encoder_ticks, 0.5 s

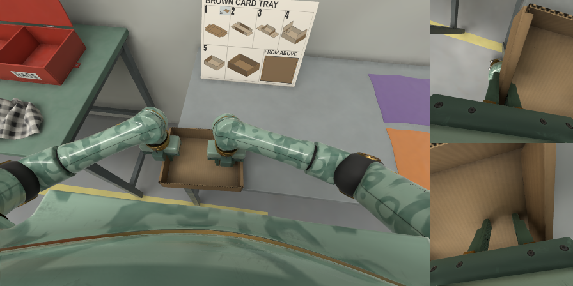R joints 46 11 -80 90 77 -108 107, 347 1 795, -1 0 -100, 6 -100 0, 40. L joints 26 40 -55 111 75 -109 93, 341 199 802, 1 0 -100, 6 -100 0, 9. Torso joints 384. Base. Head 7 63. Camera 113 8 1401, 45 5 -89, 12 -99 0
2572,2171,1134,3074,2927,823,3263,40,2344,2502,1426,3314,2897,808,3109,9,384,0,0,2048,2126,2765

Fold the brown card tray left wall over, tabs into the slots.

2573,2170,1134,3070,2928,823,3261,39,2343,2491,1419,3295,2882,809,3106,6,384,0,0,2048,2126,2765
